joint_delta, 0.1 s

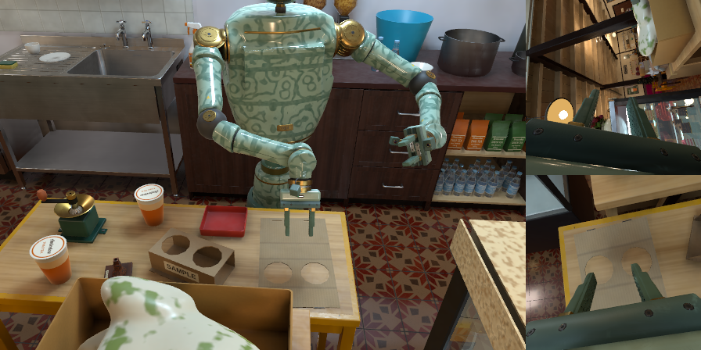R joints 62 10 -80 69 60 -90 -78, 571 -54 148, 46 -10 -88, -20 -98 0, 56. L joints 39 58 -53 91 6 36 102, 553 235 367, 63 -75 19, 46 17 -87, 44. Torso joints 487. Base. Camera 1397 -312 936, -81 15 -57, 18 98 0

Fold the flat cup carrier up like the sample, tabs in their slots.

R503506508516501485507500 L506508499512510494498500 T475 B500500500
